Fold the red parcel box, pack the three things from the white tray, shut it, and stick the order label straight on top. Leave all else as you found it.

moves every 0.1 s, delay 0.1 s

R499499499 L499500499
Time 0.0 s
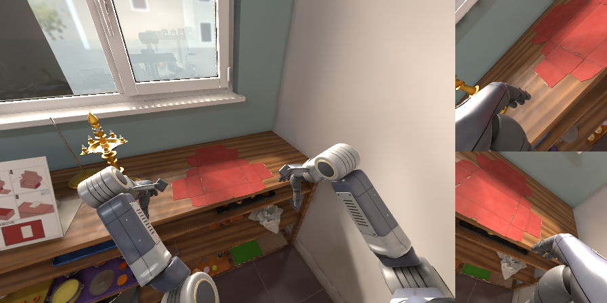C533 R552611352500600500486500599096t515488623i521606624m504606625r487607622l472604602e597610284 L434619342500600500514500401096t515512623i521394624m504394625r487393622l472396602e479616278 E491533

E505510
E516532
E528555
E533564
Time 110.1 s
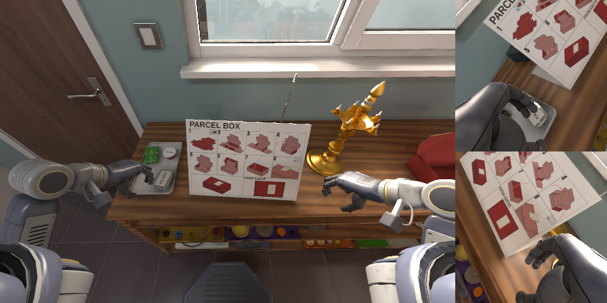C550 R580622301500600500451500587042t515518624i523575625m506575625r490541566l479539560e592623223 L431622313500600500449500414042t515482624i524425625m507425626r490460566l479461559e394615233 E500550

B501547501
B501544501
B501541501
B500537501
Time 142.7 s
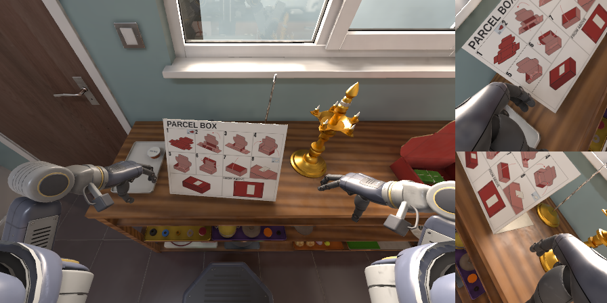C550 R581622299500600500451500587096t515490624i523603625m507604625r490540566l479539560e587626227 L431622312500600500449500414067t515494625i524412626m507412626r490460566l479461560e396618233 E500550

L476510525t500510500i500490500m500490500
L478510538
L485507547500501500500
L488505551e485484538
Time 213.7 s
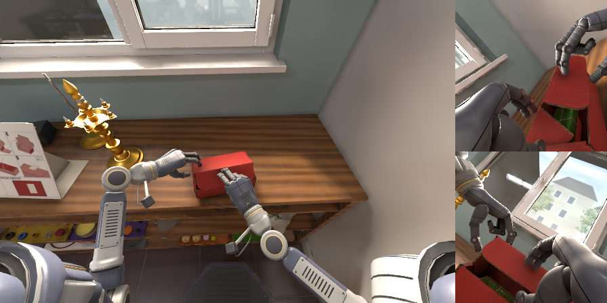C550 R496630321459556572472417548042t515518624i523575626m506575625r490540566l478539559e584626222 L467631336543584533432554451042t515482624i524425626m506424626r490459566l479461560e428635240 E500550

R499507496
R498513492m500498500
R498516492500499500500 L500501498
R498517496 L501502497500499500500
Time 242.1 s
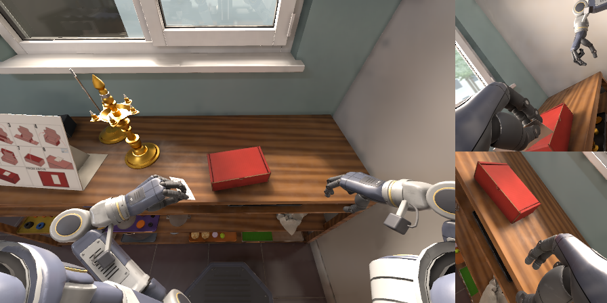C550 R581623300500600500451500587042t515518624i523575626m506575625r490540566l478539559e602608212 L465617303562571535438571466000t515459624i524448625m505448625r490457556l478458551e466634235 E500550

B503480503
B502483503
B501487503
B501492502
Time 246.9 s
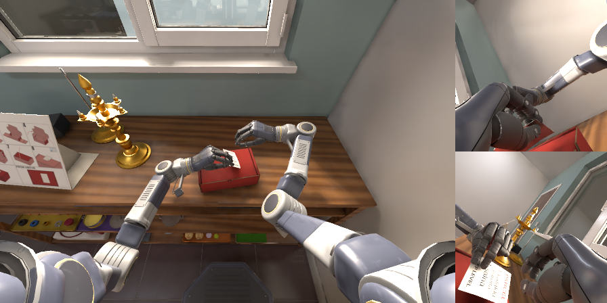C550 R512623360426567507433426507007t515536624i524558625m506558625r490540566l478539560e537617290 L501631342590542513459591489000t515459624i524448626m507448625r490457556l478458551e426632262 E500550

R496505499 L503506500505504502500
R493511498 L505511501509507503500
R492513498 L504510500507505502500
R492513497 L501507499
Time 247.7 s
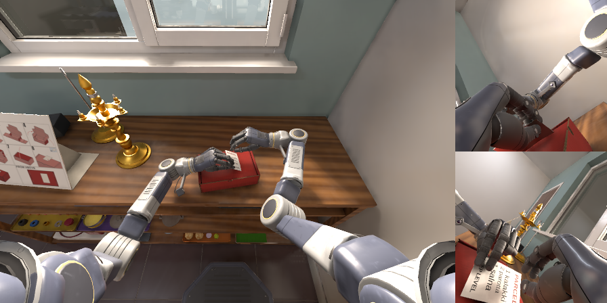C550 R506632359426567507433426507007t515536624i524558625m506558625r490540566l478539560e536619287 L502636342589543511457590500000t515459624i524448626m507448625r490457556l478458551e425630267 E500550

R500500499
hold
hold
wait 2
R500499498
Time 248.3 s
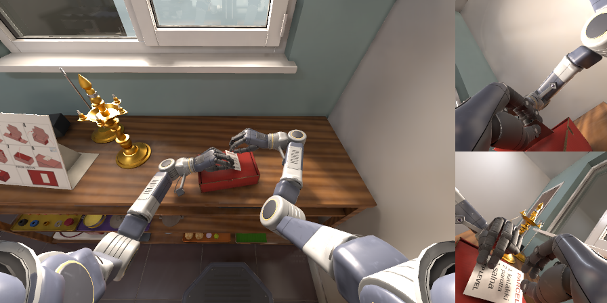C550 R506632359426567507433426507007t515536624i524558625m506558625r490540566l478539560e536619287 L502636342589543511456590500000t515459624i524448626m507448625r490457556l478458551e425630267 E500550

hold
hold
R501499499
hold
R498502499 Lt502490497m498506497
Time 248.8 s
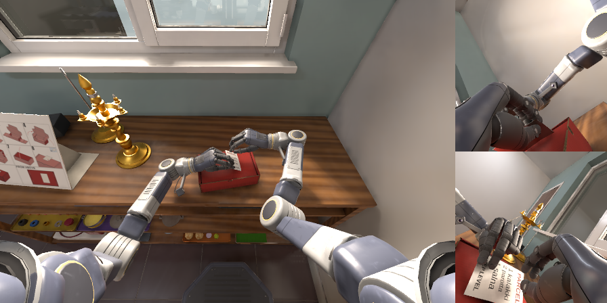C550 R506632359426567507433426507007t515536624i524558625m506558625r490540566l478539560e536619286 L502636342589543511456590500000t515459624i524448626m507448625r490457556l478458551e425630267 E500550

R494507498 Lt502491497i498505498
R493509497 L500500498m499505497
R495506498 L498500498t502492497m500504498
R496503498 L497500498i499505498
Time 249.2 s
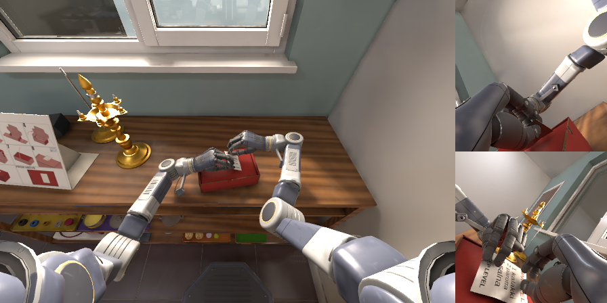C550 R504635358426567507433426507007t515536624i524558625m506558625r490540566l478539560e535620286 L502636342589543511456590500000t515459624i524448626m506448625r490457556l478458551e425630267 E500550

R496502498 L497500499
R496502498 L497501500t501493498i499504498
R496503498 L498501501
R497504498 L499500501
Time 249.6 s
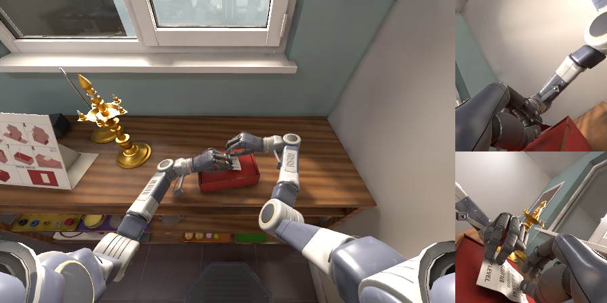C550 R502636358426567507433426507007t515536624i524558625m506558625r490540566l478539560e535620285 L501637342589543511456590500000t515459624i524448625m506448625r490457556l478458551e425630267 E500550

R497505499 L499500501
R498505499 L499500501
R499505499
R500504498
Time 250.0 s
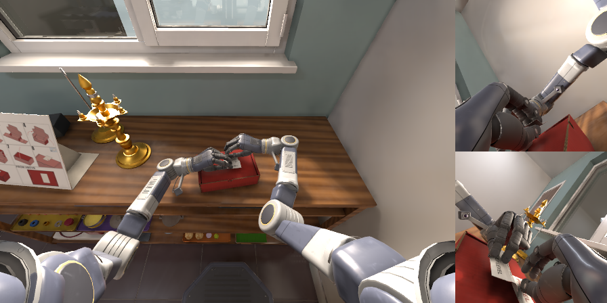C550 R501639358426567508433426507004t515538624i524558625m506558625r490540566l478539560e535621284 L500637343589543511457590500000t515459624i524448625m506448625r490457556l478458551e425629268 E500550

hold
R500501499t500495501
R500501499t500494502
Rt500493502
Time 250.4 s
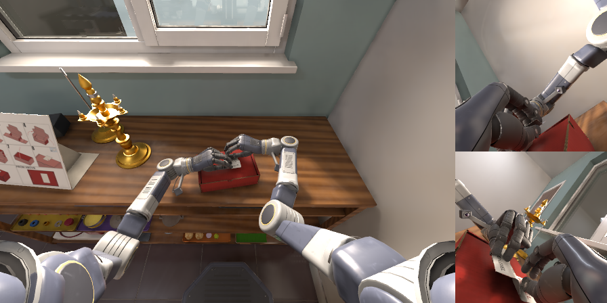C550 R501639358426567508433426507003t515539623i524558625m506558625r490540566l478539560e535621284 L500637343589543511456590500000t515459624i524448625m506448625r490457556l478458551e425629268 E500550

hold
Rt499492502
Rt499491502
Rt499490502
Lt500499500i500498500m501498500l501500500
Rt499489503 Lt500499500
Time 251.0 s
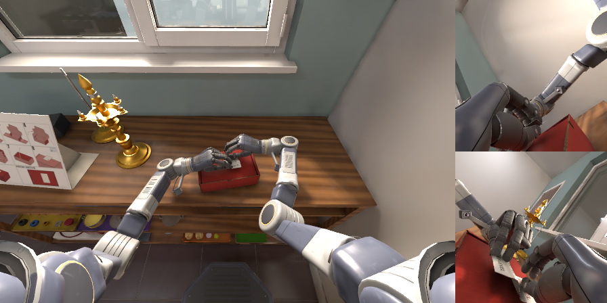C550 R501639358426567508434426507004t515539623i524558625m506558625r490540566l478539560e535621285 L500637343589543511456590500000t515459624i524448625m506448625r490457556l478458551e425629268 E500550

Lt500500499i500498500m501498500
Rt499489503 Lt500500499i500498500m500498500
Rt499488502 Li500498500m500498500
Rt499487502 Lt500500501i500498500m500498500
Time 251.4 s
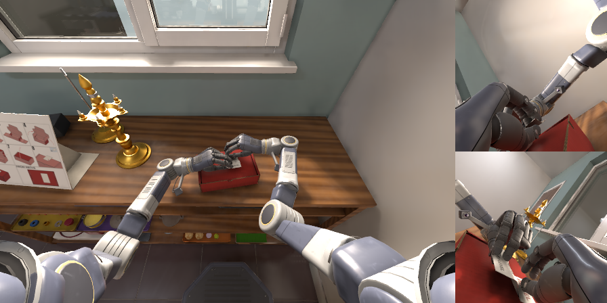C550 R501639358426567508434425507004t515538624i524558625m506558625r490540566l478539560e535621285 L500637343589543511456590500000t515460624i524444625m507445625r490457556l479458551e425629268 E500550

Lt500500501i500498500m500498500
Rt499487503 Li500498500m500498500
Rt499486503 Lm500498500
Li501498500m500498500
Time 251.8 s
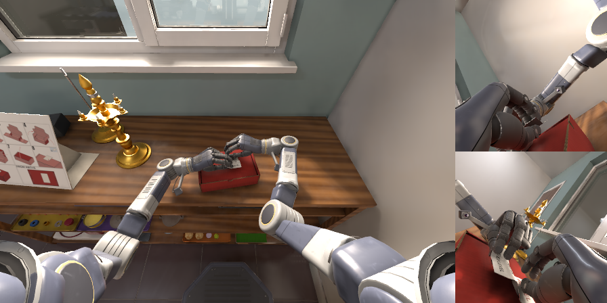C550 R501638358426567508434425507005t515538624i524558625m506558625r490540566l478539560e535621285 L500637343589543511457590500002t515460624i524442625m507443625r490457556l479458551e425629268 E500550

Rt499486503 Lm500498500
Rt499485503 Li501498500m500498500
Li500498500m500498500
Li500498500m500498500
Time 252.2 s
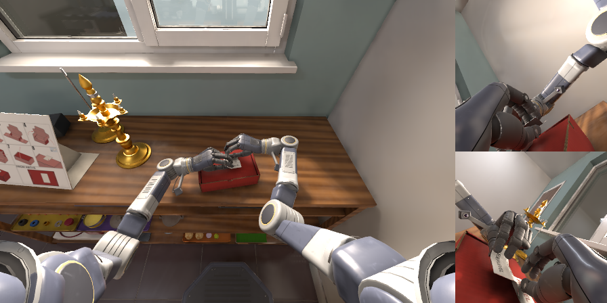C550 R501638359426567508434425507005t515537624i524558625m506558625r490540566l478539560e535621285 L500637343589543511457590500005t515460624i525440625m507440625r490457556l479458551e425629268 E500550

Rt499485502 Li500498500m500498500
Rt499484502 L501500500m500498500
Li500498500m500498500
Li501498500m500498500
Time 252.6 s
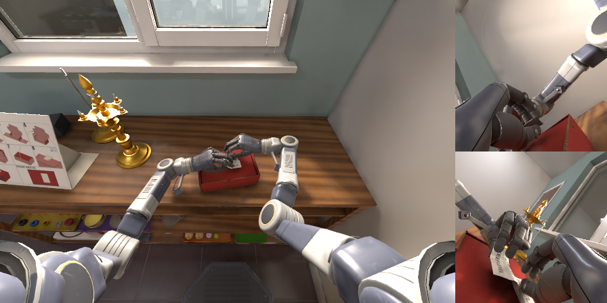C550 R501638359426567508434425507006t515537624i524558625m506558625r490540566l478539560e535621285 L500637343589543511456590500007t515460624i525438625m507438625r490457556l479458551e425629268 E500550

Li501498500m500498500
Rt498484503 Li501497500m500498500
L502500499i500497501m501497500
Rt498483503 L502500496i500496501
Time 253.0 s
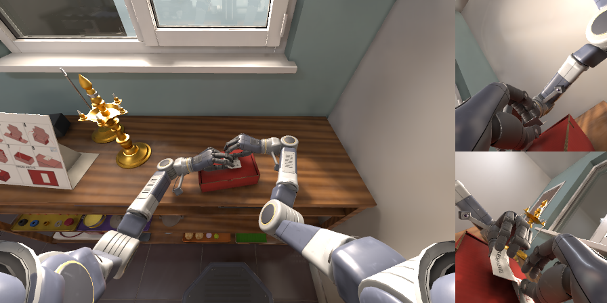C550 R501638359426567508434425507006t515536624i524558625m506558625r490540566l478539560e535621285 L500637343589543511457590500010t515460624i526434626m507435625r490457556l479458551e425629268 E500550

L502500493i501497500m500497500
L502500493m500497501
L502499493i501498500m500497501
Rt498483503 L502499492i500497500m500497500
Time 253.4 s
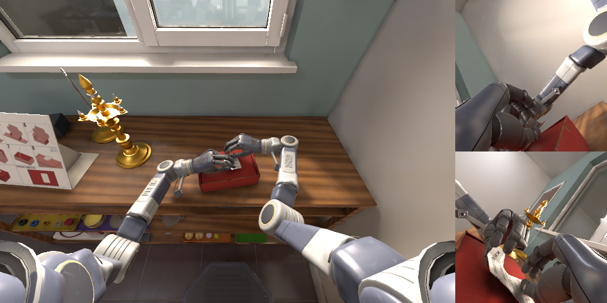C550 R501638358426567508434425507006t515536624i524558625m506558625r490540566l478539560e535621285 L501637341589543512456590500016t513462625i527431626m508431625r490457556l479458551e425630266 E500550

L502499492
L502499492i500499500
Rt497483503 L501499492t505496499e498501496
L501499491e497501496
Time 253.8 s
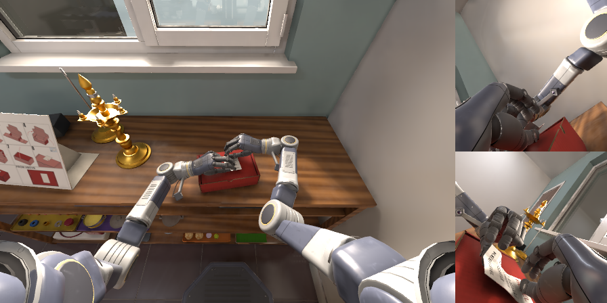C550 R501638358426566508434425507007t516536624i524558625m506558625r490540566l478539560e535621284 L501637339589543512456590500020t510464625i527428626m507429625r490457556l479458551e426631263 E500550

L501498492
Rt495483502 L502499492
L502499491
Rt494483502 L502498490
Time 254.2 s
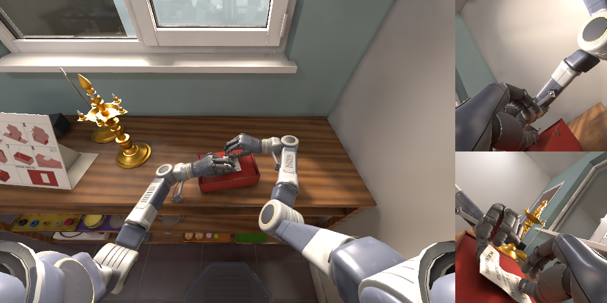C550 R501638358426567507434425507006t517536625i524558625m506558625r490540566l478539560e535621284 L501637337589543512456590500021t507465625i527429626m507429625r490457556l479458551e425632261 E500550

Rt493483502 L501498491
L501499495
Rt493483502
hold
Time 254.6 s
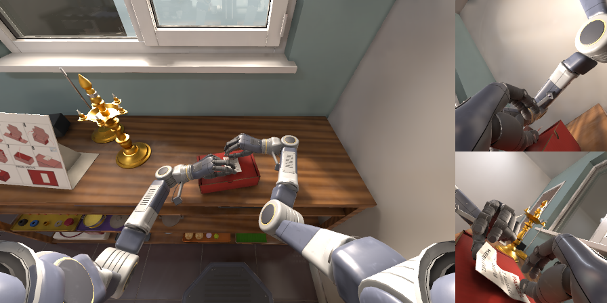C550 R501638358426567507434425507007t517536624i524558625m506558625r490540566l478539560e535621285 L501637335589543512456590500020t509464625i527429626m507429625r490457556l479458551e426633259 E500550

L501499497
Rt493483502
hold
Rt492484502 L500499500
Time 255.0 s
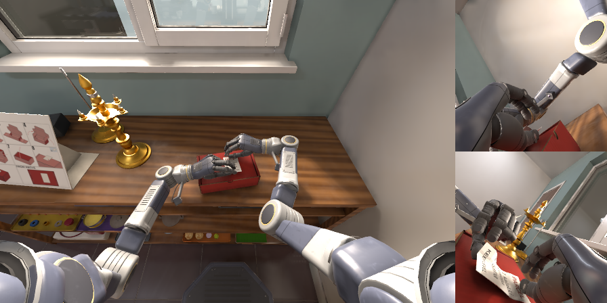C550 R501638358426567507434425507007t516536624i524558625m506558625r490540566l478539560e535621285 L501637335589543512456590500020t509464625i527429626m507429625r490457556l479458551e426633259 E500550

L500499503
L500500504
R500504500 L500500505
R500499499
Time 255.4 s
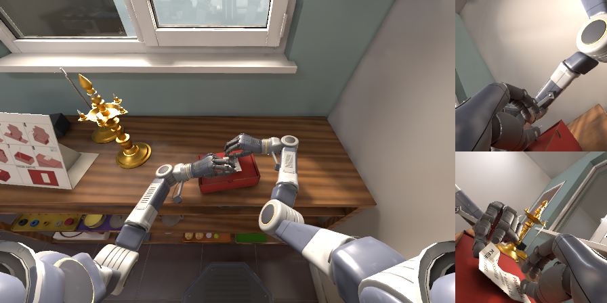C550 R501638358426567507434425507007t515536624i524558625m506558625r490540566l478539560e535621285 L501637337589543511457590500017t515460624i527429626m507429625r490457556l479458551e426632262 E500550

R500493496 L500500501
R502494491t495486501
R503498487t498491500
R502500489t501495500
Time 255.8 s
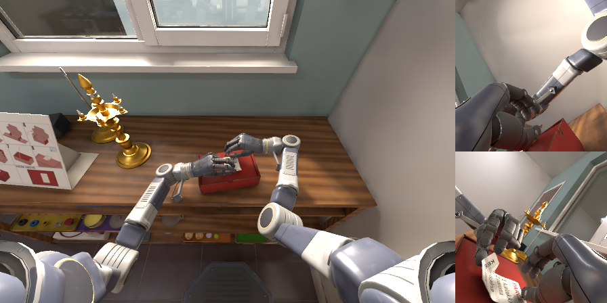C550 R501636356426567508433426507016t508527625i524558625m506558625r490540566l478539560e534622282 L501637337589543511457590500016t515460624i527429626m507429625r490457556l479458551e426632261 E500550

Rt503498501
Rt505500501
Rt505502501
Rt505503500
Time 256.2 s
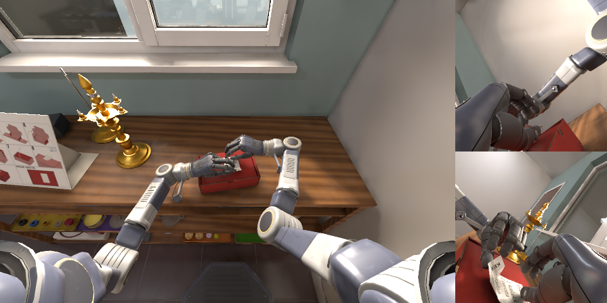C550 R502636354426567508433426507015t511527626i524558625m506558625r490540566l478539560e533623281 L501637337589543511456590500017t515460624i527429626m507429625r490457556l479458551e426632261 E500550

R500501498t504504500
R500503499t502506499
R500503499t500505499 L501499497
R501503499t500504499 L501499496
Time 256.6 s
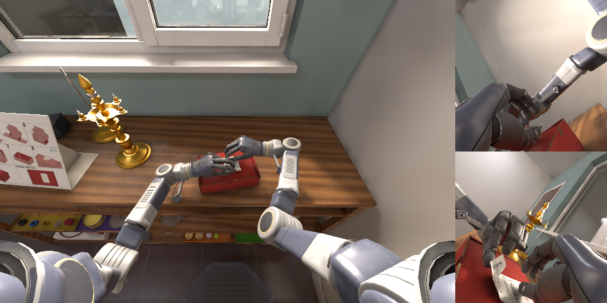C550 R501637354426567507433426507010t516533625i524558625m506558625r490540566l478539560e534623280 L501637337589543511456590500017t515460624i527429626m507429625r490457556l479458551e426632261 E500550

L501500495
L502500494
L502500494
L501499494
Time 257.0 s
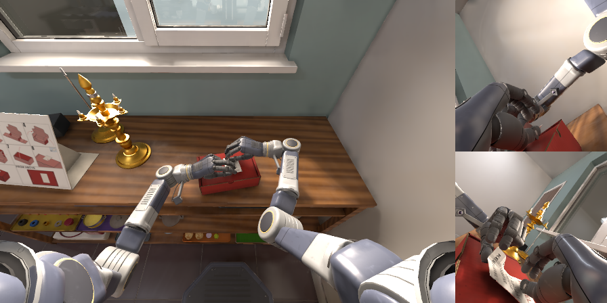C550 R502638354426567507433426507007t515536624i524558625m506558625r490540566l478539560e534623280 L501637335589543511456590500017t514460624i527429626m507429625r490457556l479458551e426633259 E500550

L501500494
L501500494
L501499494
L501499494
